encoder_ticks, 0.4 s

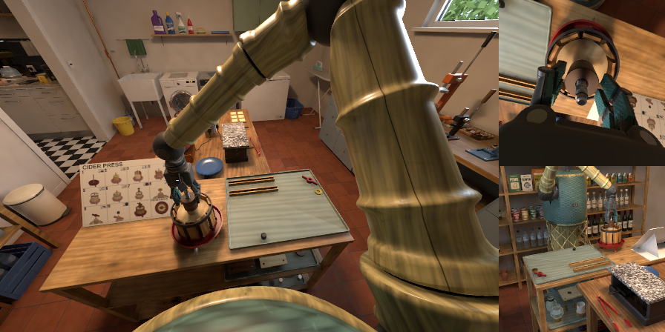R joints 134 1 51 110 -49 -48 77, 572 163 241, 0 0 -100, -1 100 0, 62. Torso joints 660. Base. Head -8 40. Camera 135 -12 739, 76 -11 -64, -14 -99 0
3570,2055,2627,3302,1490,1498,2922,62,660,0,0,2048,1957,2503

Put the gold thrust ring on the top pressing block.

3581,2062,2635,3301,1503,1484,2913,62,660,0,0,2048,1959,2503
